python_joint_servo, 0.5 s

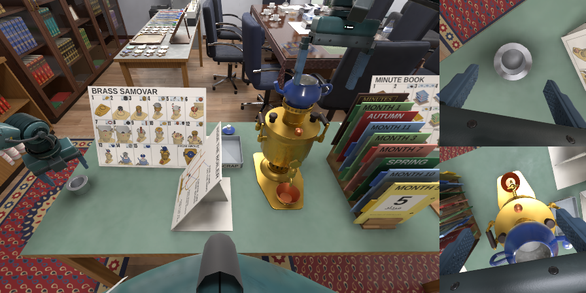R joints 112 32 -102 63 -65 105 36, 535 -235 398, -17 6 -98, 9 100 4, 110. L joints 82 65 -106 79 -101 62 -116, 499 478 107, 14 14 -98, 70 -71 -1, 88. Torso joints 479. Base. Head 0 45. Camera 111 0 610, 71 0 -70, 0 -100 0
right.servo_j([1.956, 0.561, -1.780, 1.094, -1.142, 1.841, 0.635])
right.gripper.move(0.110)
left.servo_j([1.435, 1.126, -1.845, 1.384, -1.754, 1.083, -2.019])
left.gripper.move(0.088)
torso.move(0.479)
base.move(0.000, 0.000, 0.000)
head.move(0.000, 0.780)

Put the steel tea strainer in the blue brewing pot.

right.servo_j([1.963, 0.625, -1.749, 1.252, -1.195, 1.858, 0.348])
left.servo_j([1.426, 1.114, -1.844, 1.361, -1.755, 1.069, -2.012])
left.gripper.move(0.093)
head.move(0.003, 0.780)
